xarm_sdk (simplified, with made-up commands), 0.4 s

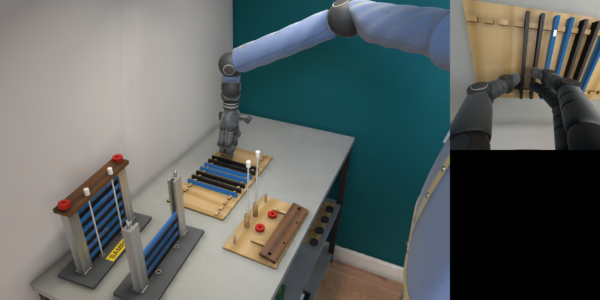R 857 -576 81, -1 7 -100, -2 100 8, 17, tips 0 -21 177, 15 19 178, -15 19 178. Base. Camera 218 637 907, 41 -75 -52, -88 -47 -2
arm.set_servo_cartesian([856.7, -575.5, 80.5, 175.7, -0.6, -178.8])
arm.set_gripper_position(95)
arm.move_thumb(0.0, -20.7, 176.6)
arm.move_index(15.2, 18.9, 178.3)
arm.move_middle(-15.2, 18.8, 177.9)
base.move(0.0, 0.0, 0.0)

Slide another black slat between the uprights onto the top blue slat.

arm.set_servo_cartesian([857.6, -578.9, 61.6, 175.9, -0.1, -179.7])
arm.move_thumb(0.0, -21.5, 176.8)
arm.move_index(15.2, 19.0, 178.3)
arm.move_middle(-15.2, 19.8, 178.1)
